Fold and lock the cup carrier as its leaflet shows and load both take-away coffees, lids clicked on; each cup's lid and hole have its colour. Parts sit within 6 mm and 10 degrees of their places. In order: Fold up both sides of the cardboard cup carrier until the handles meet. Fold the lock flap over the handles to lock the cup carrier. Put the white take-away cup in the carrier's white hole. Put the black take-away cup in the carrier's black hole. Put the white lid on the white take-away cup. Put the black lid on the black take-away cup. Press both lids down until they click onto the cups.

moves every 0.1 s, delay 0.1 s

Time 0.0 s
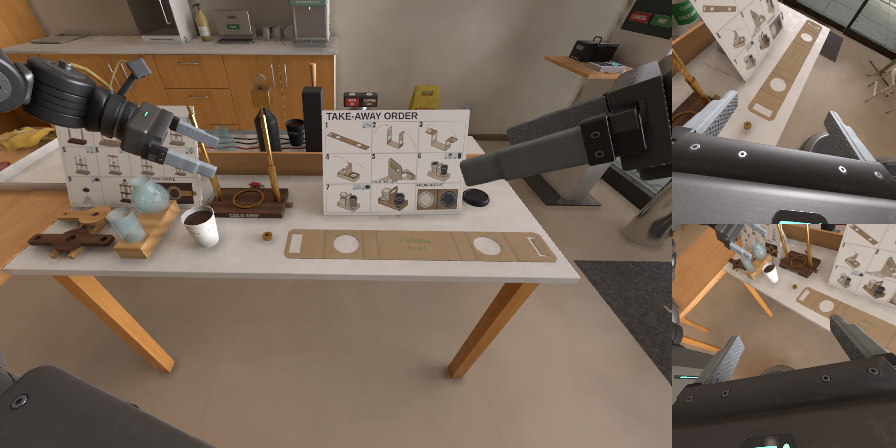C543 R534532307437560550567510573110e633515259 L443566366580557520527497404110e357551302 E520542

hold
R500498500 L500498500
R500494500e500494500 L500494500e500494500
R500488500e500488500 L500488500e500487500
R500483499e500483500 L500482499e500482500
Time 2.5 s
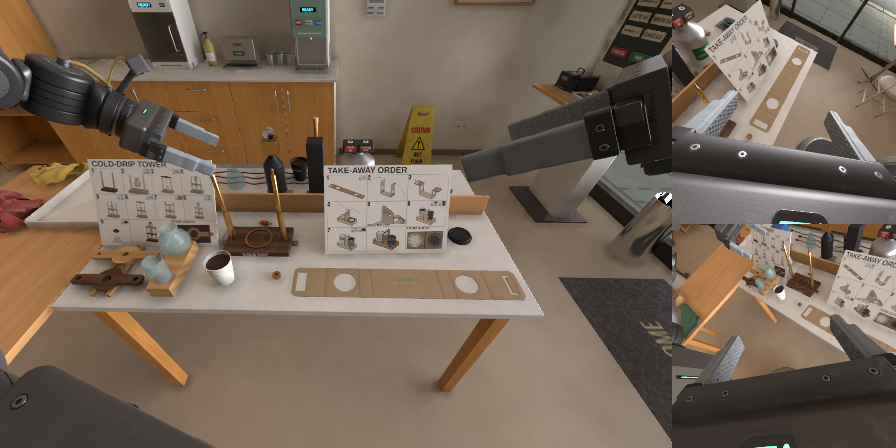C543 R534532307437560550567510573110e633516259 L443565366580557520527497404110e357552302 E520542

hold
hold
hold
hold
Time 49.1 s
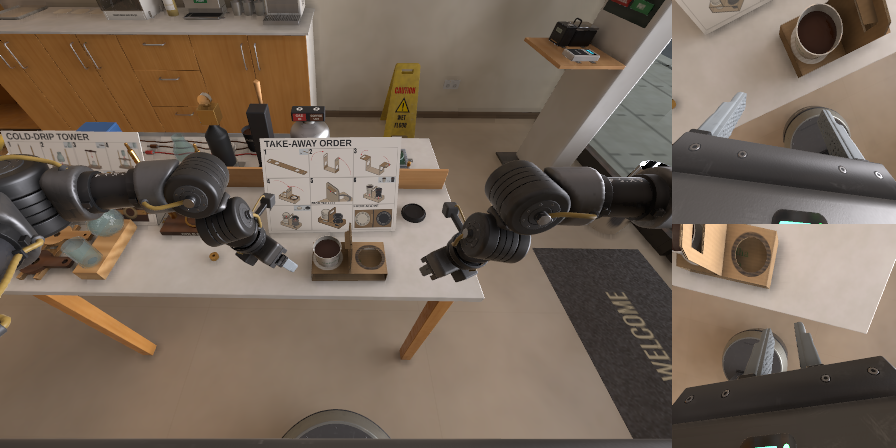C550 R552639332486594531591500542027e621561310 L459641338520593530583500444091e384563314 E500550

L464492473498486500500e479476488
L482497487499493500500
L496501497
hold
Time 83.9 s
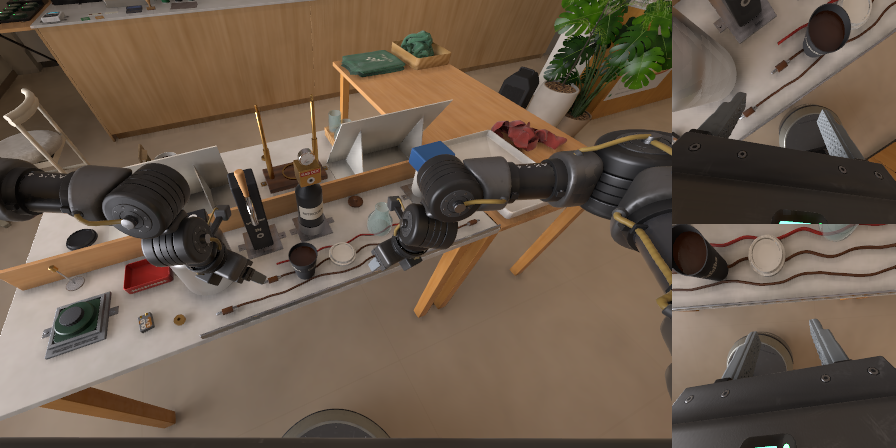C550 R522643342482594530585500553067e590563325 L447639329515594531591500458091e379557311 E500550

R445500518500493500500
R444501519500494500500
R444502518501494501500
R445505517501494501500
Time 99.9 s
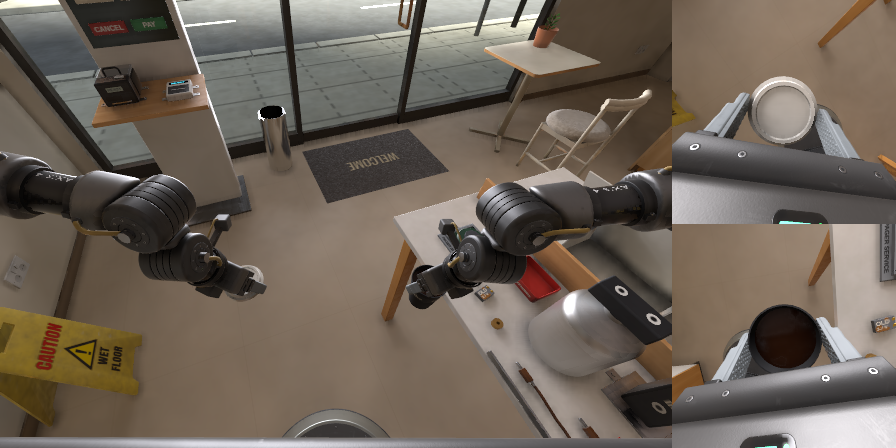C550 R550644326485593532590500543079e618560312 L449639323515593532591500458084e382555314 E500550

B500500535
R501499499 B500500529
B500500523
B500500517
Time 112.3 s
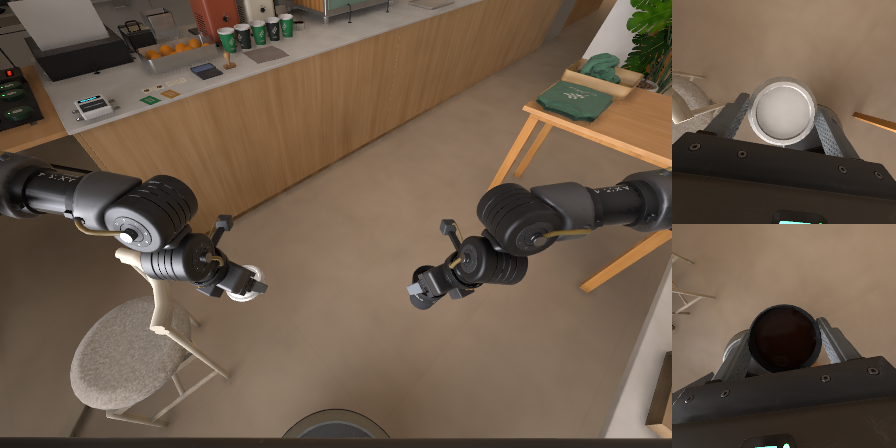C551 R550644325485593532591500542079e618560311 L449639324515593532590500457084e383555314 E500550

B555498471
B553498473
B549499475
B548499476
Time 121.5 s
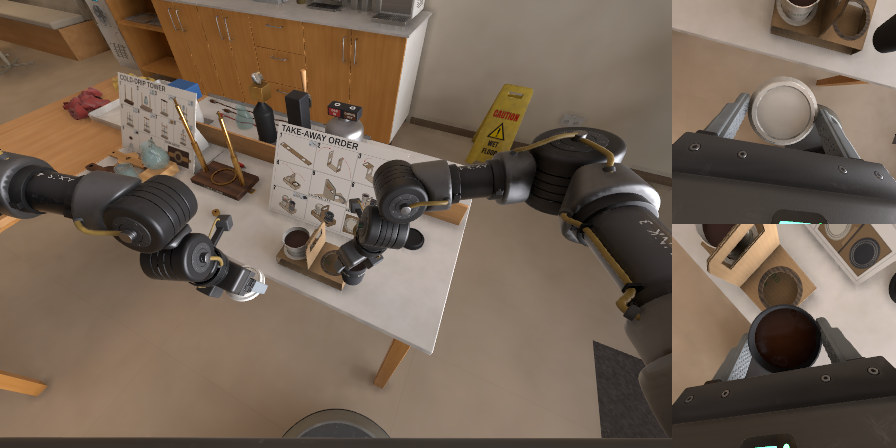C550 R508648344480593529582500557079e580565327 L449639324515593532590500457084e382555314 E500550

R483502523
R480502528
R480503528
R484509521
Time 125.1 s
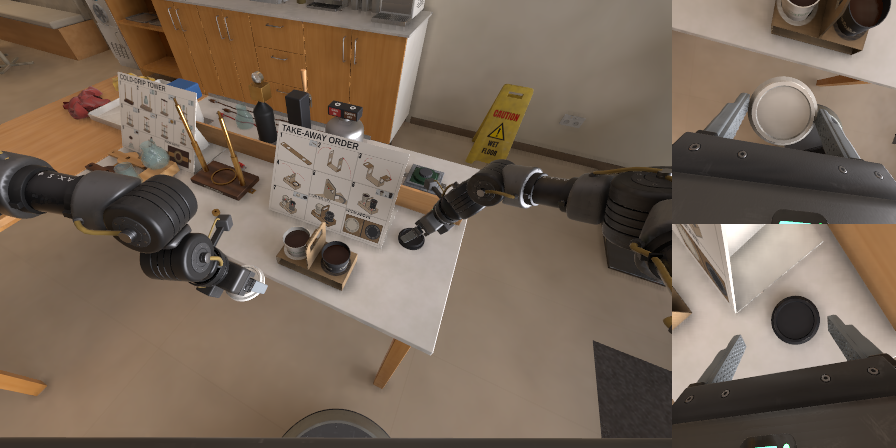C550 R561669384472591532575501566105e607574315 L449639323515593532590500457084e382555314 E500550

R497525507
R497509502
hold
hold
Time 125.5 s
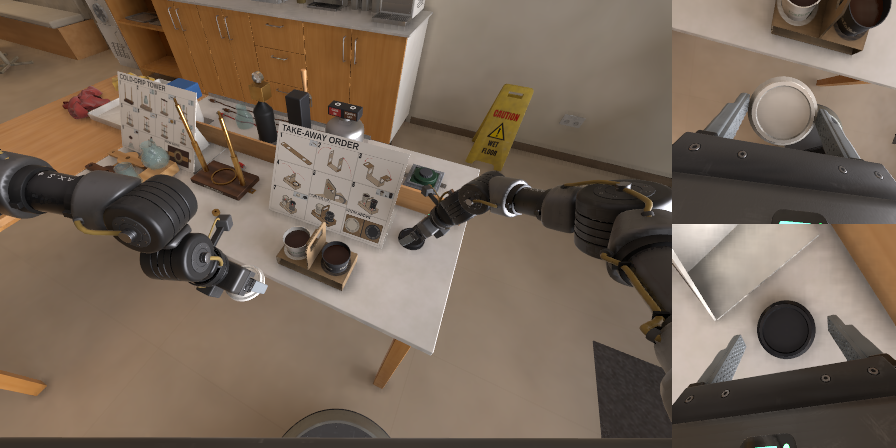C550 R560676386472591532575500566105e603579316 L449639324515593532590500457084e383555314 E500550

hold
hold
R497507501500500500497
R496515502
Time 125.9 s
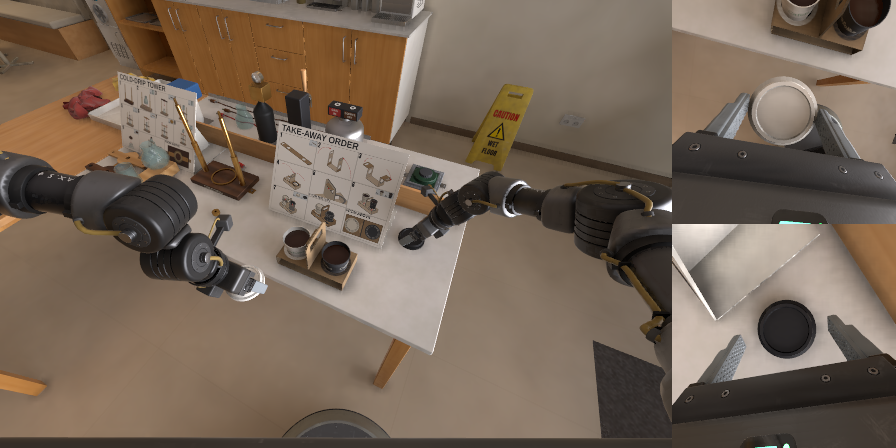C550 R560676386472590532576500566105e603579316 L449639324515593532590500457084e382555314 E500550

R497517501
R500514500500500500497
R500509500
R500503500
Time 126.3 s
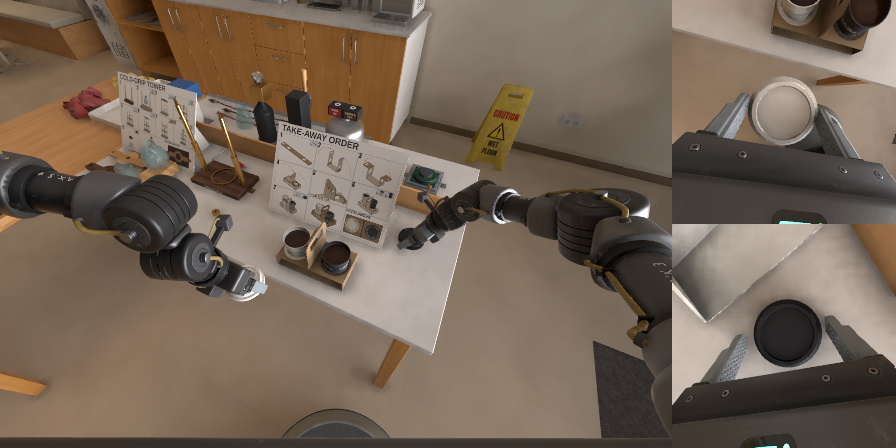C550 R559683386472591532575500566099e599583316 L449639323515593532590500457084e383555314 E500550

hold
R500499499500500499497
R500500500
R500500500500500500497
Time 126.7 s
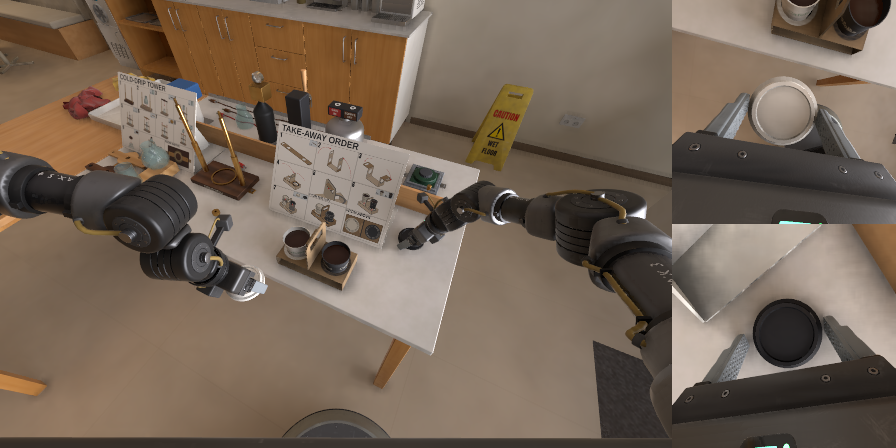C550 R559683386473591532575500566096e599584317 L449639324515593532590500457084e383555314 E500550

hold
R500500500500500500497
hold
R500500500500500500497
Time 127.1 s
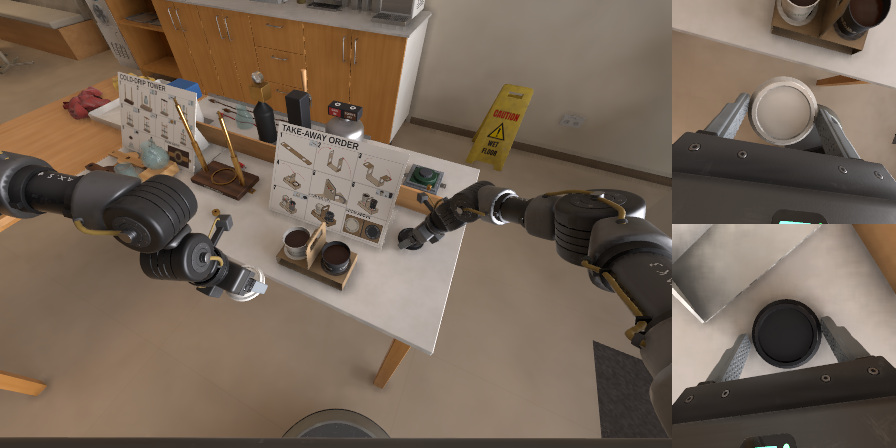C550 R559683386472591532575500566090e599584317 L449639324515593532590500457084e382555314 E500550

hold
R500499500500500500497
hold
R500500500500500500497
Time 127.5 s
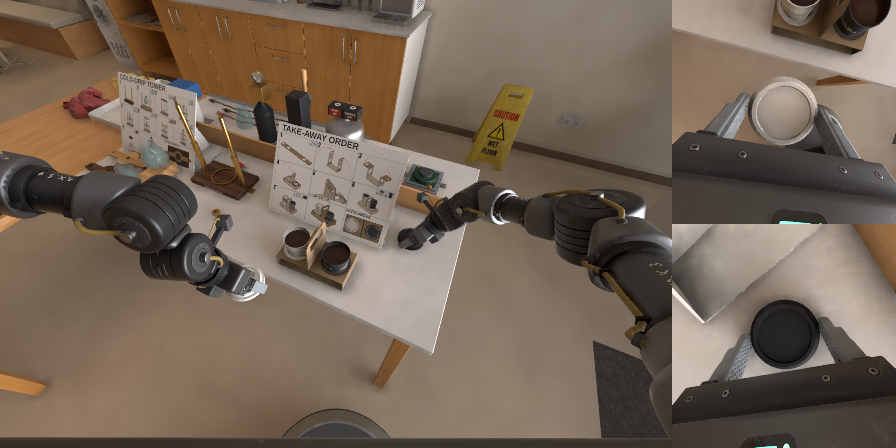C550 R559683386472591532575500566085e599584317 L449639324515593532590500457084e383555314 E500550

hold
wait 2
R501482492 L501502507500504500500
R503464485 L501504514500509500500
R504454483 L501504517500511500500
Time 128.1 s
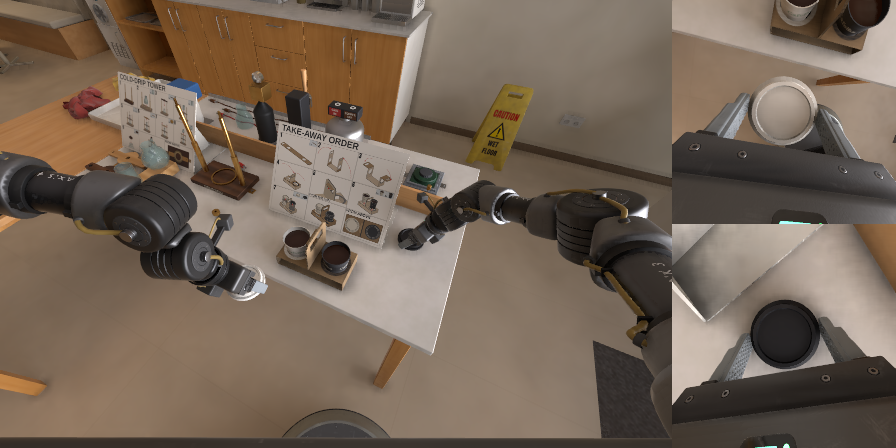C551 R560678384473591532575500566084e605579315 L450639326516593532589500453084e380557312 E500550

R501454483 L502505518500512500500
R497456487 L502506522500515500500
R492459490500501500500 L502508526500517500500
R484468487 L503507528501518499500
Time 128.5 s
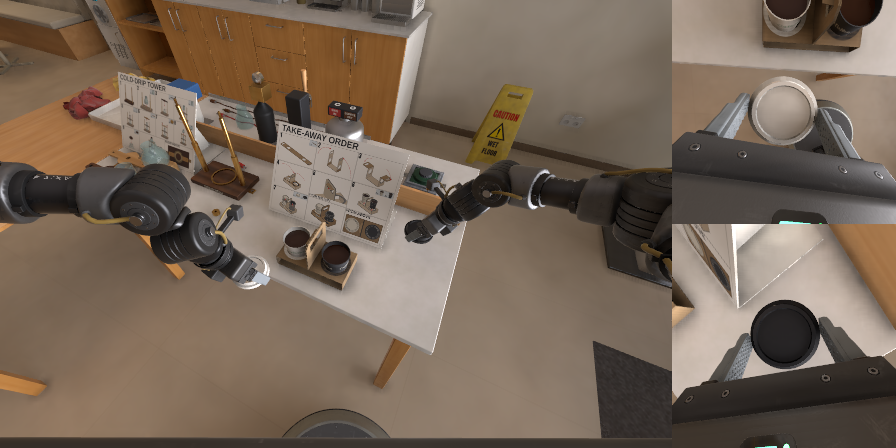C550 R559659378473591533576499565084e615567313 L450642335522594527577500436084e376560310 E500550

R476478483499501500500 L503507527501518499500
R468487478499502500500e494492505 L502506527500517500500
R461493475500502500500e488496508 L502506527500517500500
R459498472500502500500e483501510 L503506526501517500500
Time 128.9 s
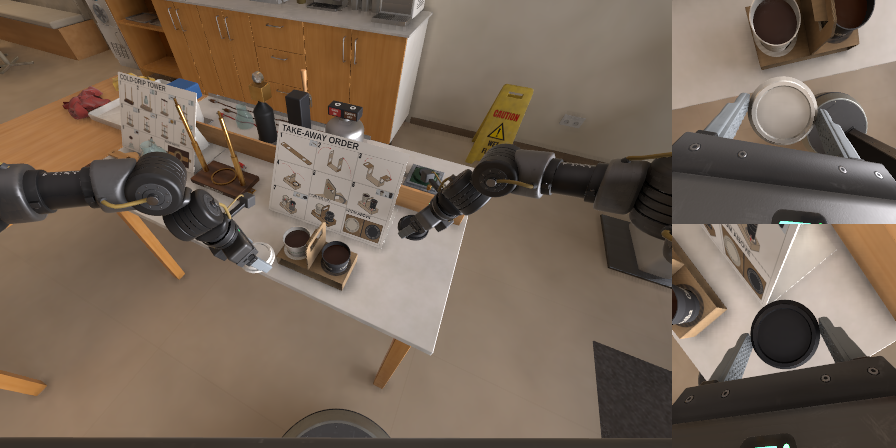C550 R550651371473591533577500564084e614564314 L451645345528593522561500421084e377562310 E500550

R457500471500502500500 L502506524501516500500
R458500472500502500500 L502506524500516500500
R458500471500502500500 L502506524500516500500
R458500472499503500500 L502506524500516500500
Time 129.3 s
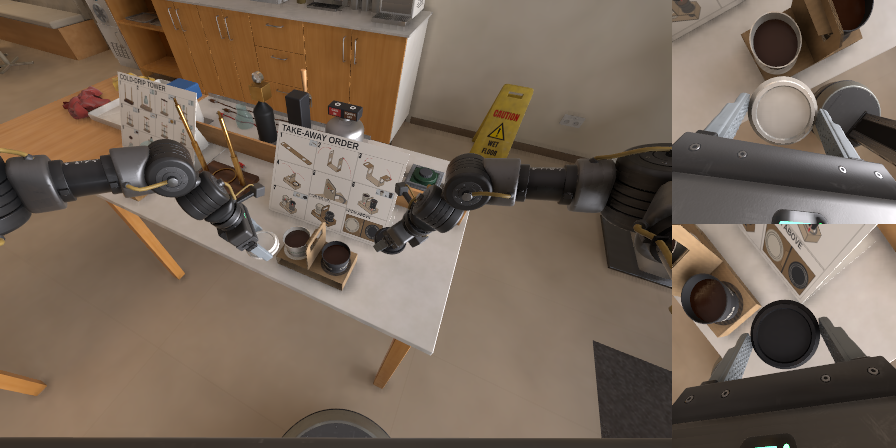C550 R530650358475590534579499561084e602566320 L453648357533593513537500407084e384562314 E500550

R458501472 L502506524500516500500
R459503473500502500500 L502508525500516500500
R463505475500502500500 L501510523501515500500
R477503484 L501506514501509500500
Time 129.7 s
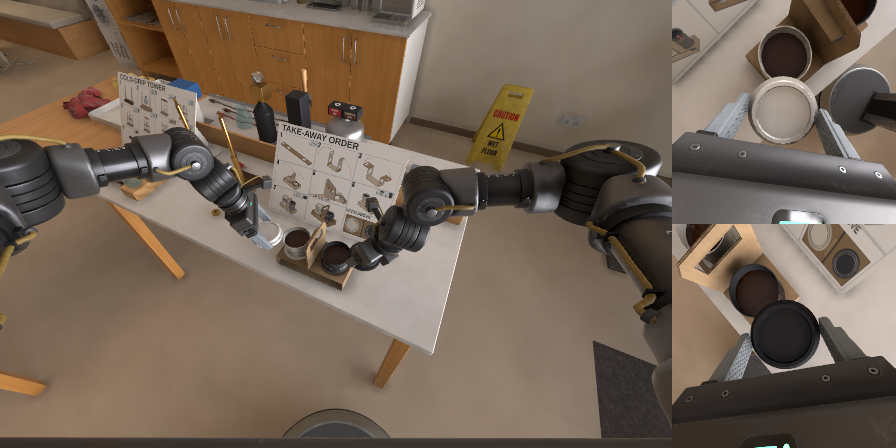C550 R514651347476591535581499558084e590568324 L453650366536593505517499401084e391562319 E500550

hold
R500500499 L500500500
L500500499
hold
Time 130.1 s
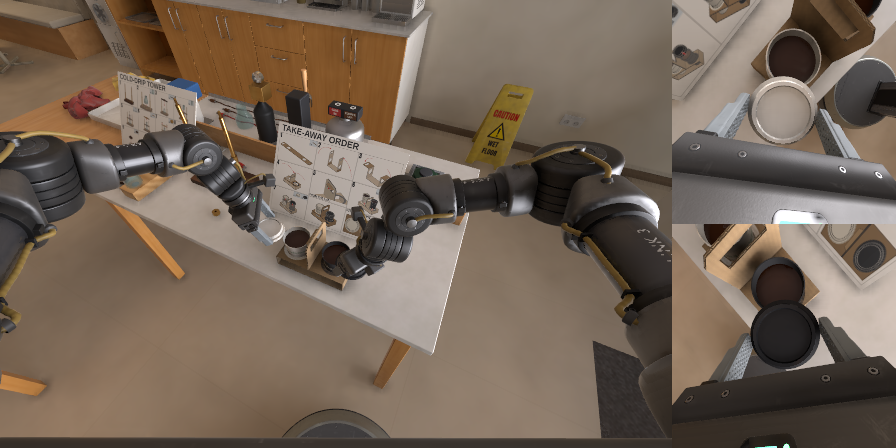C550 R508652343476591535582500558084e583569326 L454652370536593503508500400084e396563321 E500550

hold
hold
L501500500
hold
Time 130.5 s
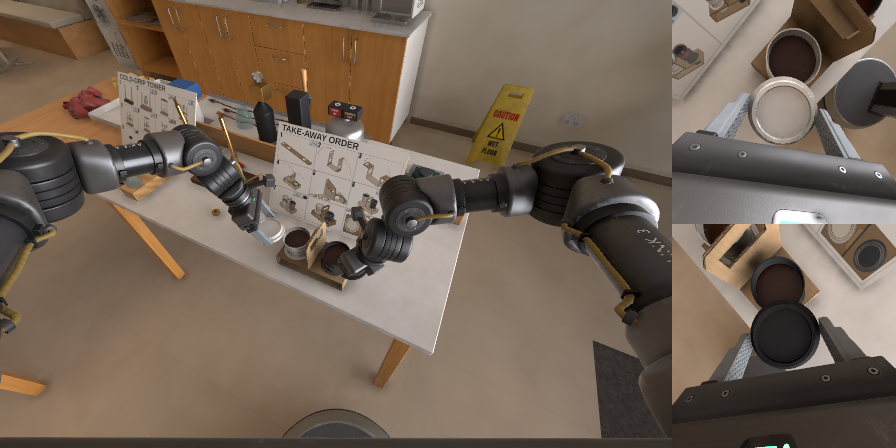C550 R508652343476591535582500558084e584569325 L454652370536593503509500400084e396563321 E500550

hold
hold
hold
R490501513 L516501501
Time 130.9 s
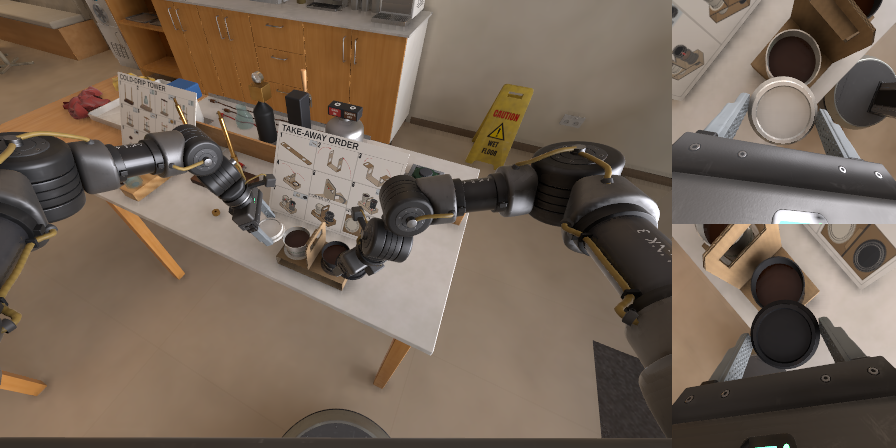C550 R508652343476591535582500558084e584569325 L454652370536593503509500400084e396563321 E500550

R481502527500501501500e483497504 L533502502
R479504532e479498504 L540505502
R482506530e479504502 L536507502
R487513519e484510500 L524513501
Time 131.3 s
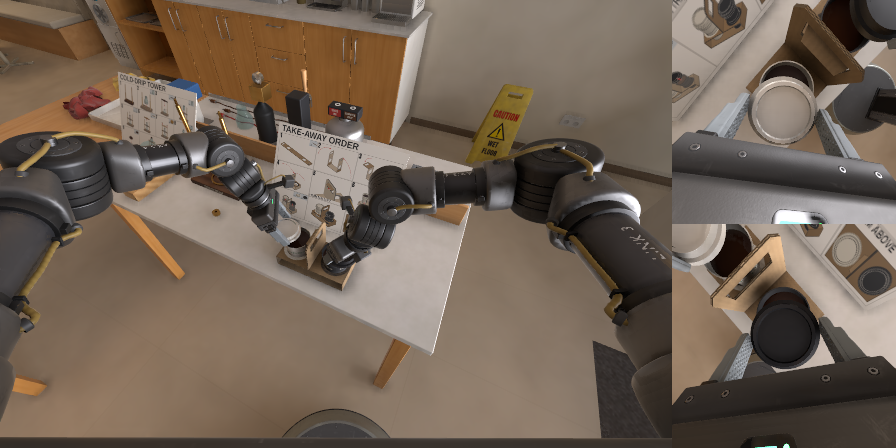C550 R501654354476591535582500557084e577569327 L467654370536593503509500400084e404564324 E500550

R493518509 L512518500
R497516502 L503516499
R499511500 L500511500
L500505500
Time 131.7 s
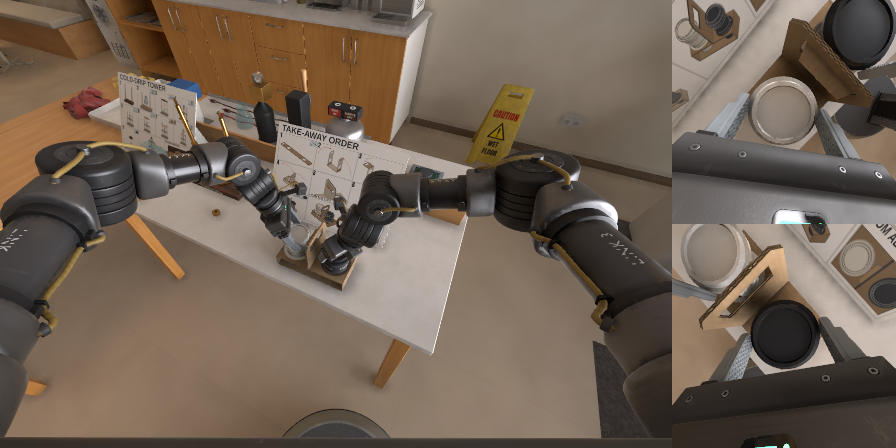C550 R498660358476591535582500557084e573574326 L471660371536593503509500400084e411569325 E500550

hold
hold
R500500500500500500506 L499500500500500500507
hold
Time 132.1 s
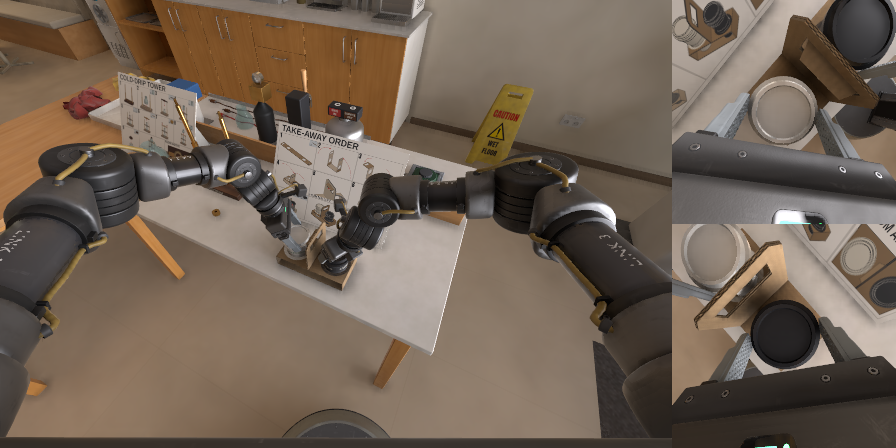C550 R498661358476590535582500557084e573574326 L471661371536593503509500400084e411570325 E500550

hold
hold
R500498500 L501498500
R499489501 L503489500
